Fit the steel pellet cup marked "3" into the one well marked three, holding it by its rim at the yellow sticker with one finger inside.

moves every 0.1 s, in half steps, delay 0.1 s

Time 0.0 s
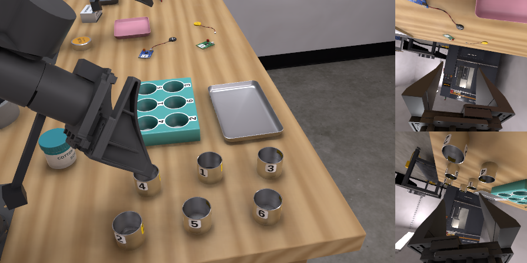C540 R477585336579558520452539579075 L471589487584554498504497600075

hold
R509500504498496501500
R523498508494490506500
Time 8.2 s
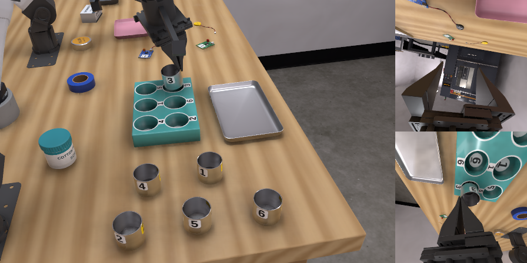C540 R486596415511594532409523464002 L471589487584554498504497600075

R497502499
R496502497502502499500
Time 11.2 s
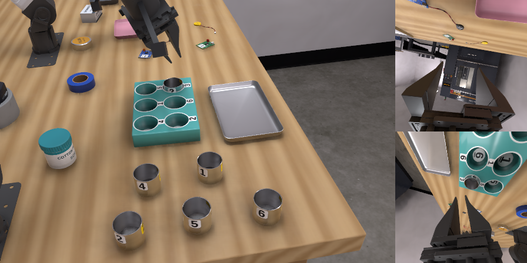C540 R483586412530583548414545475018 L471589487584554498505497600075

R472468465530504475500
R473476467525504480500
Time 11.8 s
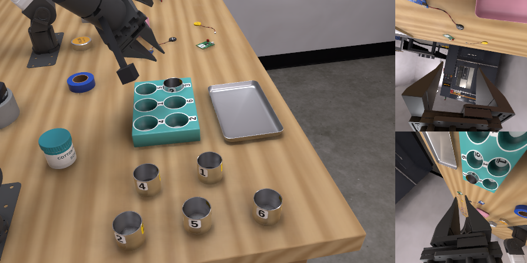C540 R477580404546563563424565490018 L471589487584554498505497600075

hold
hold
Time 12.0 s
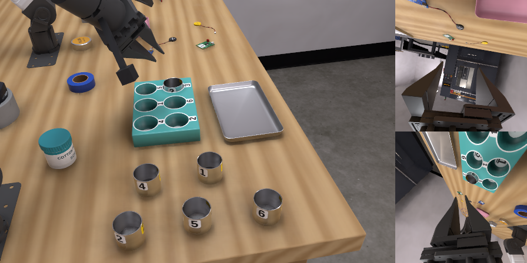C540 R477580404546563563424565490018 L471589487584554498504497600075

hold
hold
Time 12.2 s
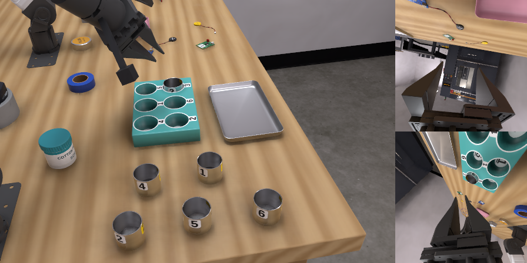C540 R477580404546563563424565490018 L471589487584554498504497600075

hold
hold
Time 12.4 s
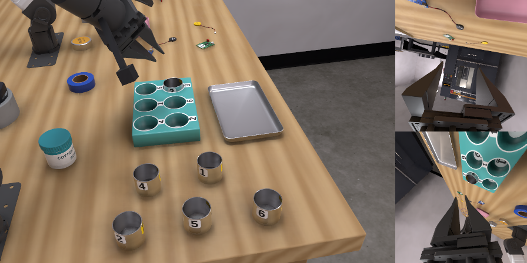C540 R477580404546563563424565490018 L471589487584554498504497600075

hold
hold
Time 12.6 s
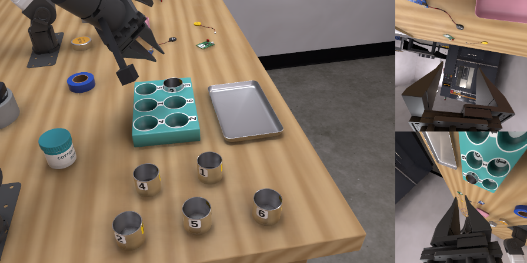C540 R477580404546563563424565490018 L471589487584554498504497600075

done
